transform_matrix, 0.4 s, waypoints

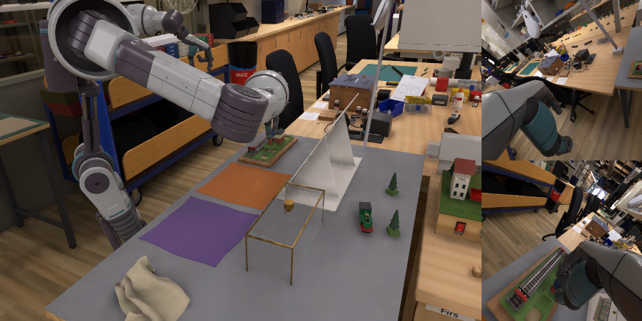R 596 -150 958, -1 -1 -100, 66 75 -1, 23, tips 21 35 153, 34 80 155, 9 78 154. L 522 403 1127, 0 0 -100, -100 0 0, 35, tips 21 -20 153, 21 -96 155, 9 -54 93. Base. Camera -97 -1350 1506, 38 82 -44, 90 -44 -3
right matrix: -0.754 0.657 -0.007 0.596 0.657 0.754 -0.008 -0.150 0.000 -0.010 -1.000 0.958; gripper: 0.023; thumb: 0.021 0.035 0.153; index: 0.034 0.080 0.155; middle: 0.009 0.078 0.154
left matrix: 0.002 -1.000 -0.002 0.522 -1.000 -0.002 0.005 0.403 -0.005 0.002 -1.000 1.127; gripper: 0.035; thumb: 0.021 -0.020 0.153; index: 0.021 -0.096 0.155; middle: 0.009 -0.054 0.093
base: 0.000 0.000 0.000

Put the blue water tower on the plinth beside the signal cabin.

right matrix: -0.754 0.657 0.000 0.601 0.657 0.754 -0.007 -0.147 -0.005 -0.006 -1.000 0.952; gripper: 0.008; thumb: 0.022 0.041 0.152; index: 0.033 0.075 0.154; middle: 0.009 0.077 0.153
left matrix: 0.002 -1.000 -0.001 0.522 -1.000 -0.002 0.003 0.403 -0.003 0.001 -1.000 1.128; index: 0.022 -0.096 0.155; middle: 0.009 -0.055 0.092
